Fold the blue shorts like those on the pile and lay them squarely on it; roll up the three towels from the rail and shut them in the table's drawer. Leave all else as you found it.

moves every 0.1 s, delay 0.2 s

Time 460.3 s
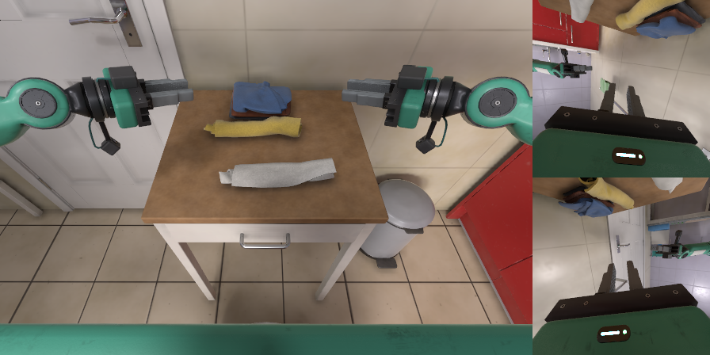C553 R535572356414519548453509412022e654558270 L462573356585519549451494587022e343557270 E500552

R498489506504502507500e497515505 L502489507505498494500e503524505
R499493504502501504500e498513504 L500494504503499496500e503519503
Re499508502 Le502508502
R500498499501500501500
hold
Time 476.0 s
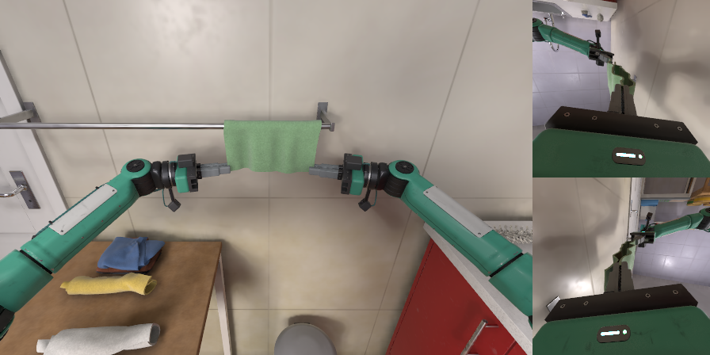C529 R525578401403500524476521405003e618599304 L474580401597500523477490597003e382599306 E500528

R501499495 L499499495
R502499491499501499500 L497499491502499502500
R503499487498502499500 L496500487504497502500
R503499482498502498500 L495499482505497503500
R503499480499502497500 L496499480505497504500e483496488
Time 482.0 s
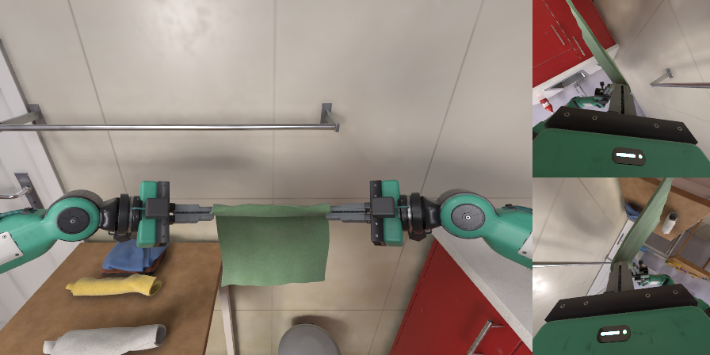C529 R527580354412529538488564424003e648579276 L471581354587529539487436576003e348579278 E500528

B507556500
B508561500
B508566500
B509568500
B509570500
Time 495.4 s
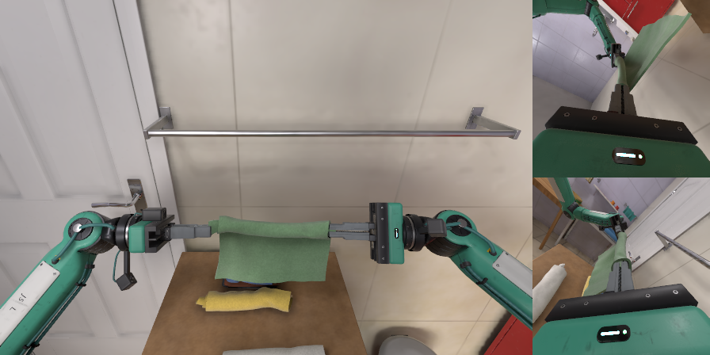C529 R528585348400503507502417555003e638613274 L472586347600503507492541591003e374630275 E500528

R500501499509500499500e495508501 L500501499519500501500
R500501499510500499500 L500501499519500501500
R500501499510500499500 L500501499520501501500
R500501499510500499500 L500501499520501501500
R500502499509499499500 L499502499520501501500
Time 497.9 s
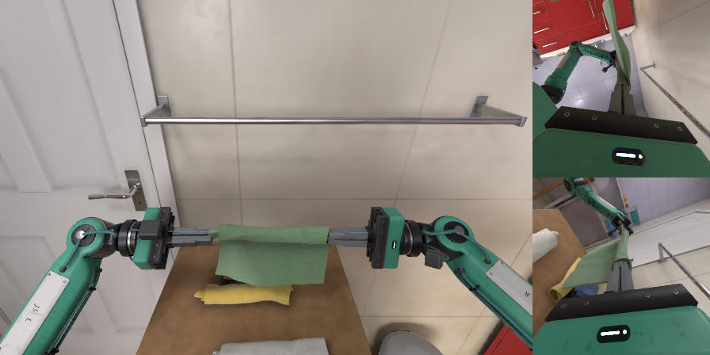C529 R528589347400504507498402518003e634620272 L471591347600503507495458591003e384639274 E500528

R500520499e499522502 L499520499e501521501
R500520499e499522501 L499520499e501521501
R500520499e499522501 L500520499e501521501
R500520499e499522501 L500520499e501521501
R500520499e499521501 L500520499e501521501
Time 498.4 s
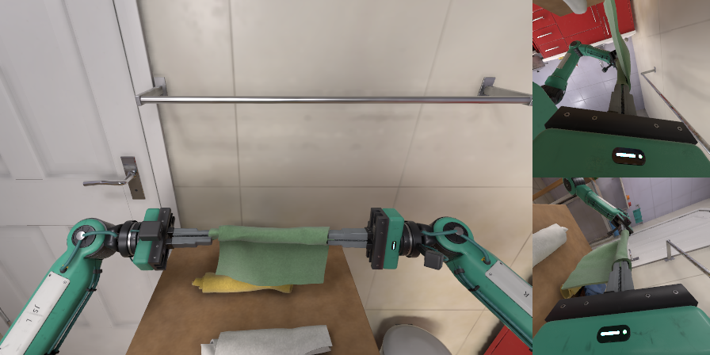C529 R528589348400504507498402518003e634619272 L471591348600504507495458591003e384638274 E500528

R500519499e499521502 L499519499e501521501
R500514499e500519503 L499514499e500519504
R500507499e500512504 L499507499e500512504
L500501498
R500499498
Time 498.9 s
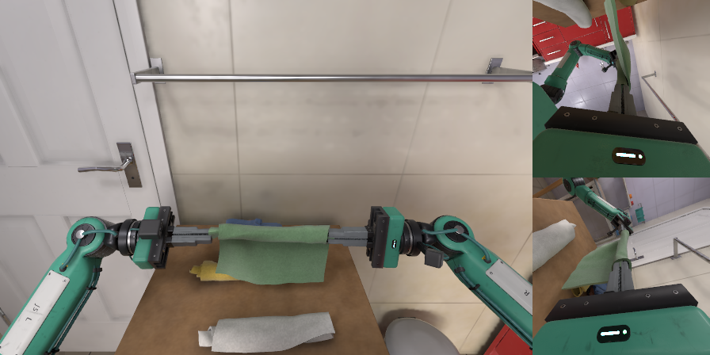C529 R528588348400504507498402518003e634619273 L471589348600503507495458591003e384638275 E500528

hold
hold
hold
hold
hold
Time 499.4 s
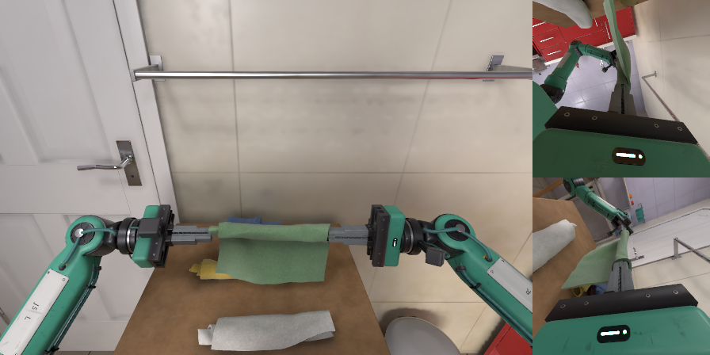C529 R528588348400504507497402518003e634619273 L471589347600504507495458591003e384638275 E500528

E500504
E500523
E500551
E500575
E500581
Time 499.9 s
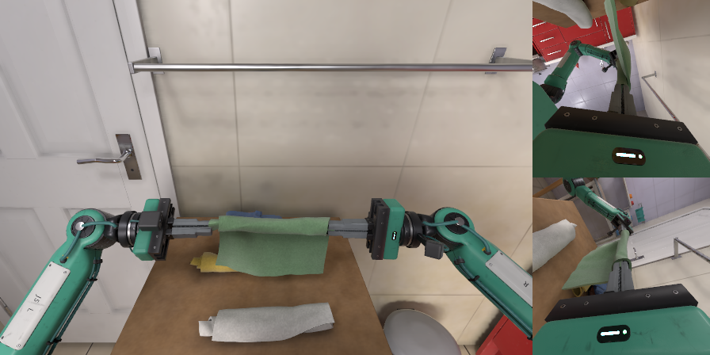C532 R528587348400504507497402518003e634618273 L471588348600504507495458591003e384637275 E500531

E500564
hold
hold
hold
hold
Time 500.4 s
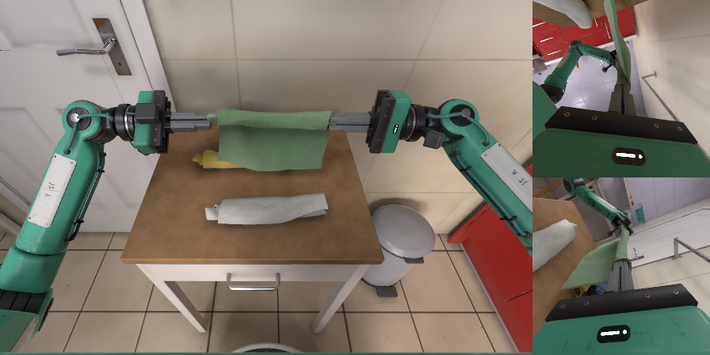C551 R528579350400504507497402518003e634610276 L471580350600503507495458591003e384630278 E500549

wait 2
R500499499502500500500 L499499499502500500500
R500499499508499499500 L499500499508499501500
R500500499515499498500 L500500499514497503500
R500500499519499498500 L500500499517497504500
R500500498520499497500 L500500499518497504500
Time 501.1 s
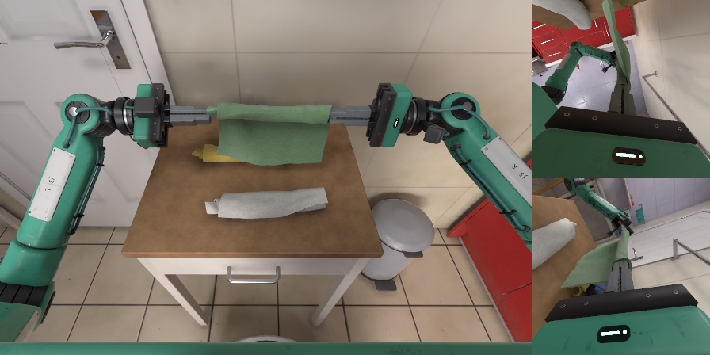C551 R528578351400504506497401510003e633611276 L471580350600504508495451587003e384630277 E500550

R500500499519499497500 L499500499518497504500
R500501499519499497500 L499500498518497504500
R500501498519498498500 L500501498518498505500
R500500498519498497500 L500501498518498505500
R500501499519499497500 L500501499517498505500
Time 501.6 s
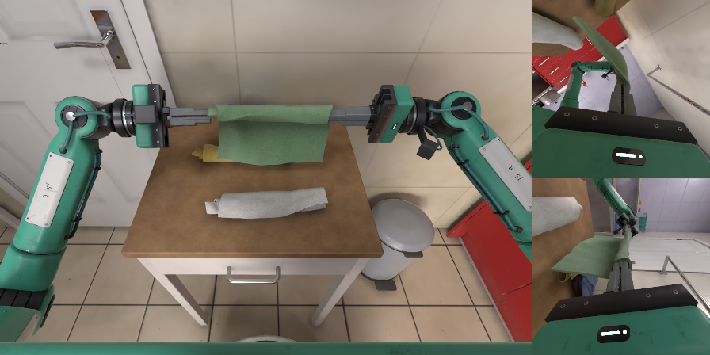C551 R528579351400506507493403479003e631613277 L471580350599508515495428569003e384630276 E500550

R500501498519499497500 L500501498517498505500
R500501498519498498500 L500501498518498506500
R499500498519498498500 L499501498518498506500
R499501498518498497500 L499500499517498506500
R500501498518498497500 L500501499517498506500
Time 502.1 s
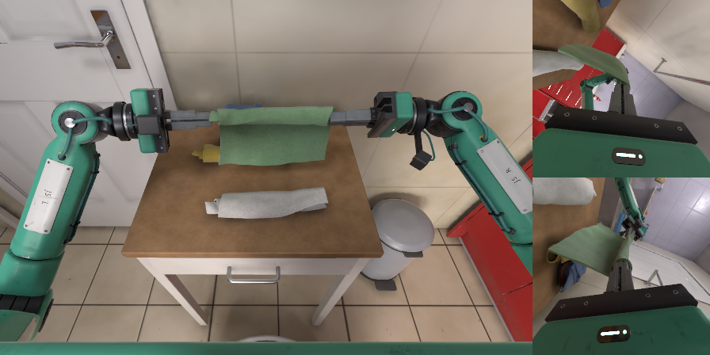C551 R528580350401508506490416447003e629616277 L471582350597512522502410543003e383631274 E500550

R500501498518498497500 L500501498517498507500
R500501498519498497500 L500501498517499508500
R500501498518498497500 L500501498516499508500
R500502498518498497500 L500502498516498508500
R500502498518498497500 L500502498516498508500e500502496
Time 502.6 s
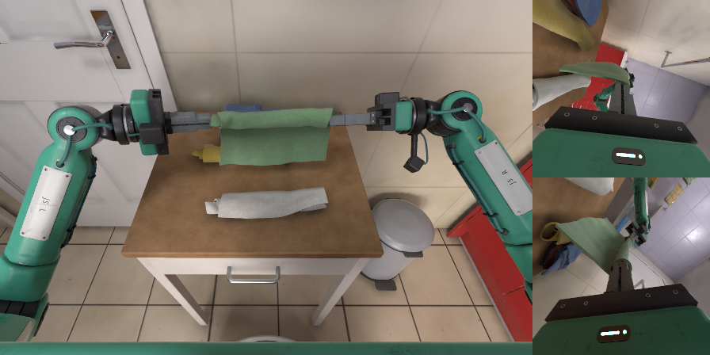C551 R528581350401511506488439422003e627618277 L471582350594517529513402514003e382631273 E500550

R500501497517498497500 L500502497516498508500
R500502497517497497500 L500502497516498509500
R500502497518497497500 L499503497516498509500
R499502498518497497500 L500502498516499509500
R500502498517497497500 L500502498515499510500
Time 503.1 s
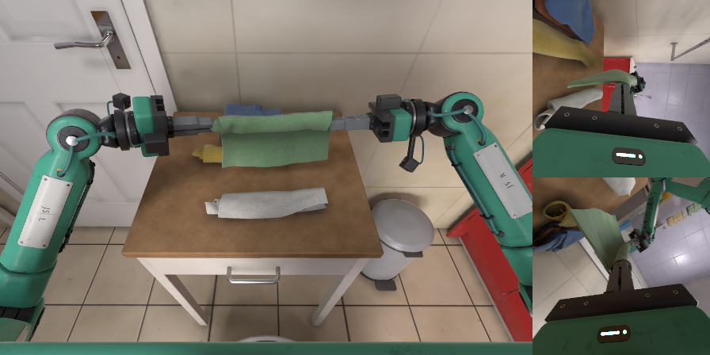C551 R528583349401515506489467406003e626620277 L471584349590521538528405487003e381631271 E500550

R500503497517497497500 L500502497515499511500
R500503497517497497500 L500503497515499510500
R500502497517497497500e494506500 L500503497515500510500
R500503497517497497500 L500503497514500511500
R500503497517497497500 L500503497514501511500
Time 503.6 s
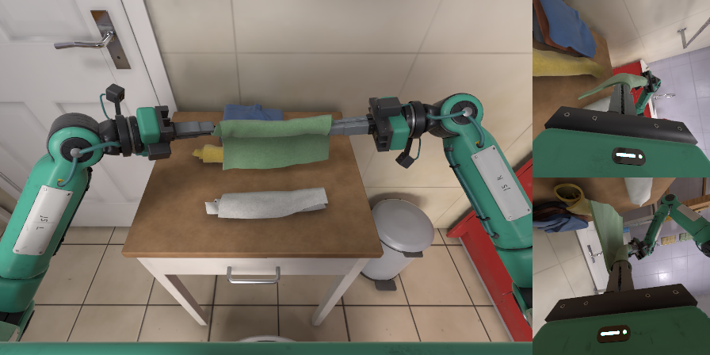C551 R528584348402518506494502400003e623623276 L472586348585526546546420461003e377629269 E500550

R500502497518496496500 L500502497514502512500
R500502497518496496500 L500503497514503512500
R500503497517496497500 L499503497514503512500
R500503497517496497500 L499503497514504511500e495496500
R500502497518496496500 L500503496513504511500
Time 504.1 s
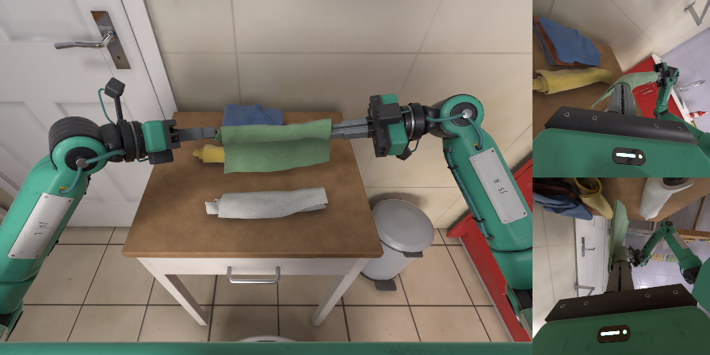C551 R528586347403521506500530405003e622624276 L472588347581531550558441443003e374626269 E500550

R500502497518496496500 L500503497513505512500
R500503497517495497500 L500503497513505512500
R500503497518495497500 L500503497513506512500
R500503497518495496500 L500503497514506512500
R500503496518495496500 L500503497514506512500e479474503
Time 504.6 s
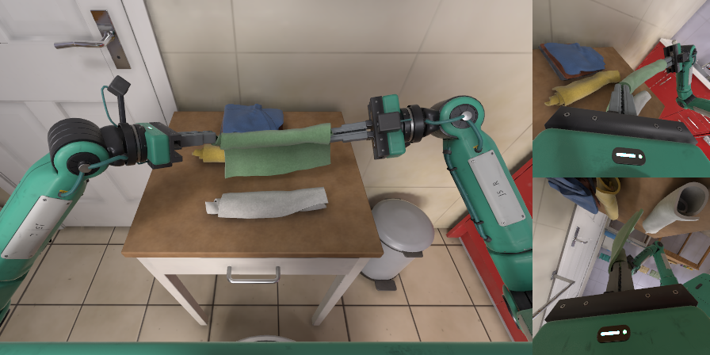C551 R528588346403525506511560421003e621625276 L472590346578535552562472426003e370622270 E500550

R500503496518495496500 L501503496513506512500e462448506
R500503496518495496500 L500503496513506512500e456428508
R500503497517494496500 L499503496513507512500e462424508
R501503497517494496500 L498503497512507512500e471427508
R501503497517494496500 L498504497512507511500e480433507
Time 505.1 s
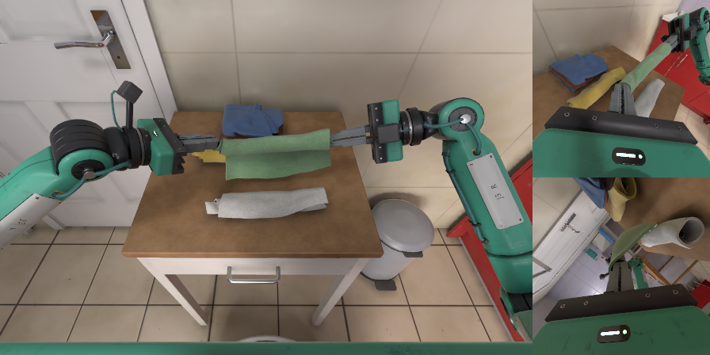C551 R528590345405529507520580443003e621626275 L473591345576539552556501417003e357604272 E500550

R501503496517494496500 L498504497511507511500e489440508
R500503497516494497500 L498503497511506511500e492446507
R501503497516494497500 L499503497511506511500e497451508
R501503497517494496500 L499504497512507512500e500454508
R501502497513495496500 L498502498509506510500e501466506
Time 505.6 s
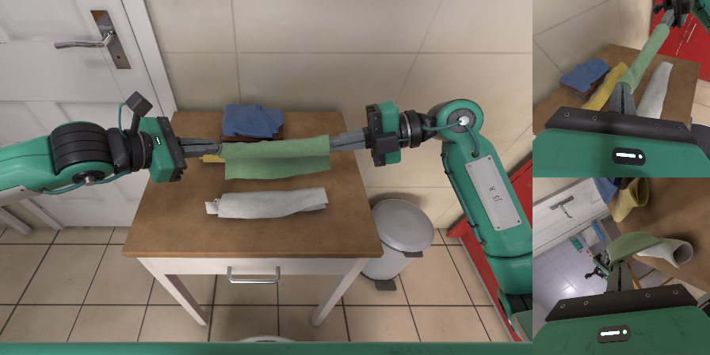C551 R528592344406534506531592475003e620627275 L472594343574543552541532415003e347566277 E500550

hold
L499501499
hold
hold
hold
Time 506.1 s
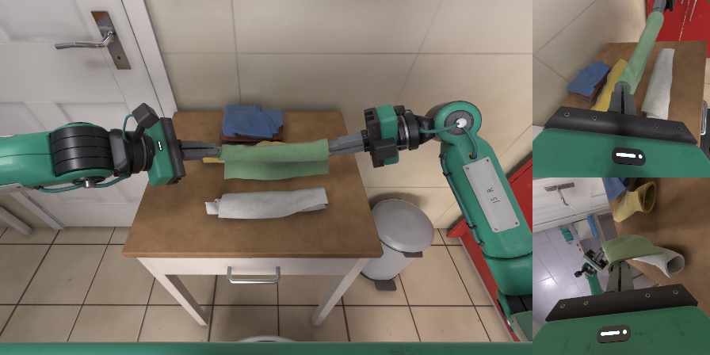C551 R528594343407536506536593490003e620627275 L472595343573545551531544416003e347558278 E500550

hold
hold
hold
hold
hold
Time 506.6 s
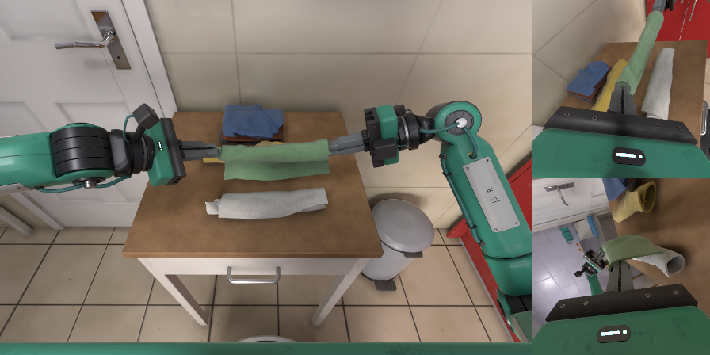C551 R528594343407536506536593490003e620627275 L472595343573545551531544416003e347558278 E500550

hold
R501500498501500500500 L499500498501500501500e501494500
R501502496 L500502496e500493501
R501505494500500498500 L501504493501501502500e502495502
R501507493500500497500 L501506491501502503500e502495502
R501510493500500497500 L501509492501502504500e501494503
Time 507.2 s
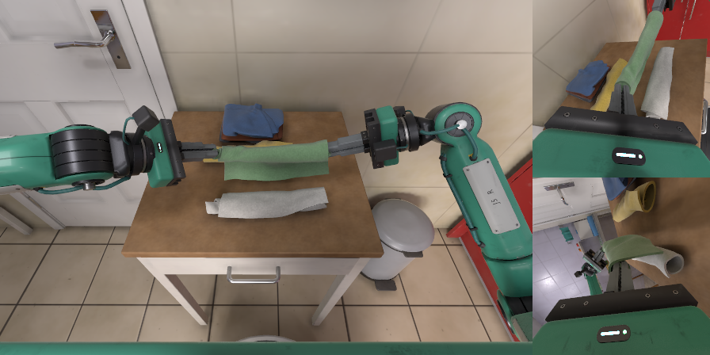C551 R527594342407536507536593491003e620627274 L472596342573545551530545416003e347556278 E500550

R500512494500500497500 L501511493501502505500e501496504
R500513496500499496500 L501512495501502505500e503495506
R501513498501499496500 L500512497500502504500e504496506
R501513501 L500513501500502504500e506492509
R501514504500500498500 L500514505499501504500e508489512
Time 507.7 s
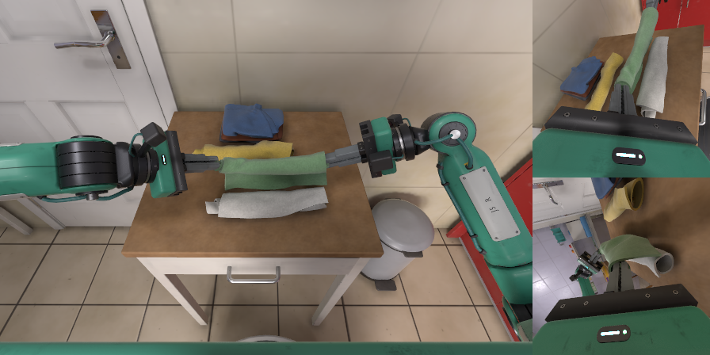C551 R527601340410543506542590492003e621628271 L473602339572550548523549416003e348554280 E500550

R501514508500500497500 L500515508499501504500e509485514
R501514510501500497500 L500516510499501504500e510486515
R501514511 L500515512499501504500e510490515
R501514511501500498500 L500515512499501504500e509493514
R501513511 L500514511500501503500e509495513
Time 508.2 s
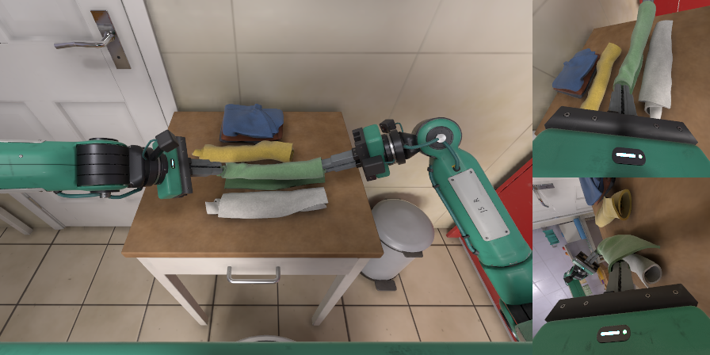C551 R527609344411546507545589493003e620629272 L473610343570555545518548414003e353548286 E500550

R501513511500500498500 L499514511500501503500e509498512
R501512510500500498500 L499513511e508499511
R501512510500500498500 L500513511500500502500e508501511
R501512511 L499512512500500502500e509500511
R501511511500500498500 L499512513500500502500e510497512
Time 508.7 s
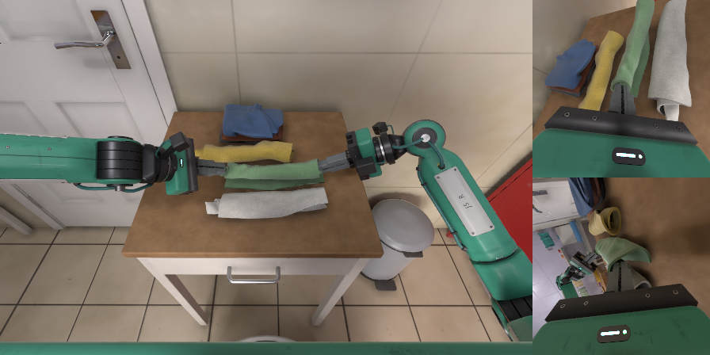C551 R527616350413548506548588493003e617630274 L473618350568558544514548414003e357548292 E500550

R501510511 L500510512500500502500e510495512
R501508509 L499508510e509496510
R501506506 L499506507
R501503504 L499504504
hold
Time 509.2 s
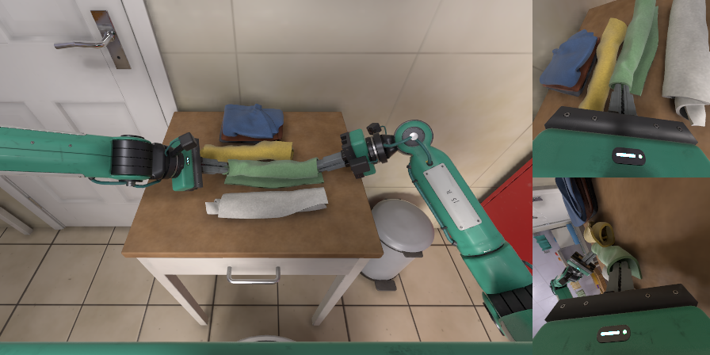C551 R527622356413549506549587493003e615630276 L473623356568560543513548413003e361547297 E500550

L500501500
hold
L499501500
L499501500500500501510
L499500500500500501507
L501497499
hold
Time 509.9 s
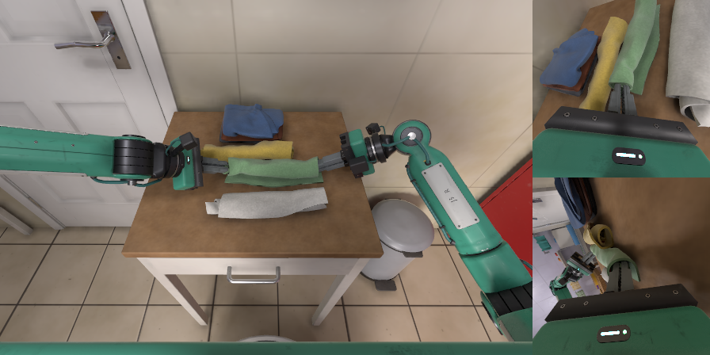C551 R527622356413550506549587493003e615630276 L473624356567560544513548413012e361547297 E500550

L500498498
L498499498
R500499499500500499500 L496498498
L493496497
R500499499 L490494495
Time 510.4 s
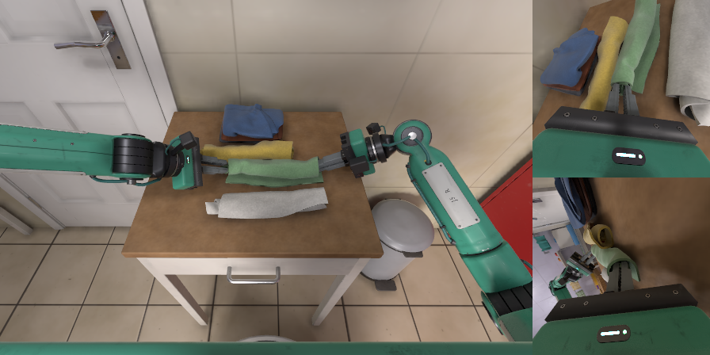C551 R527622356413550506549587493003e615630276 L472623356567560543513548413009e361546297 E500550

L487492494
L487492495
L492494497
hold
hold
